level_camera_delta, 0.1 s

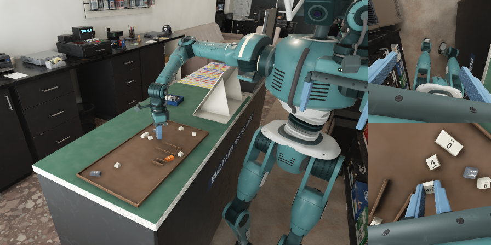R -99 561 918, 0 100 0, -26 0 97, 17. L 339 238 495, 0 100 0, -72 0 70, 110. Base. Camera 1440, 1 48 88, 100 -2 0

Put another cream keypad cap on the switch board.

R503481540500498500492 L500500500 B500500500
